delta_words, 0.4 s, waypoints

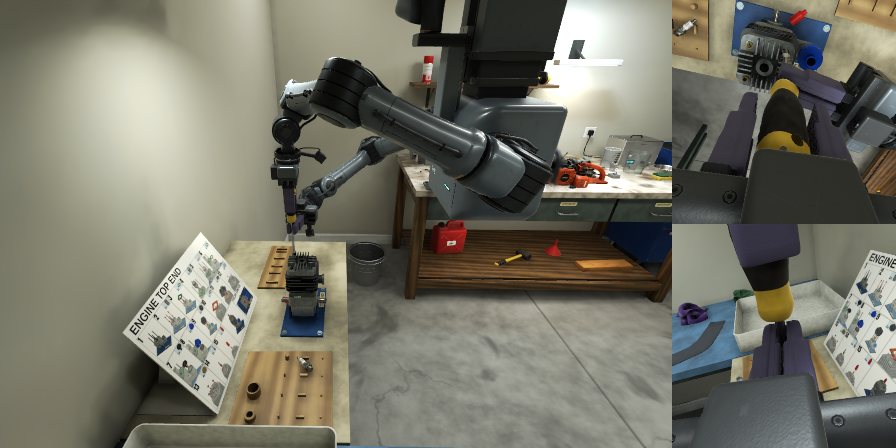R -126 466 866, -18 0 -98, -98 0 18, 6. L -126 387 863, 0 100 0, -3 0 100, 44. Base. Camera 772, 0 46 89, 100 0 0

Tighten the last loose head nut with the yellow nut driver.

R right 0 tipaway 0 open 1 L right 0 tipaway 0 close 10 B500500500
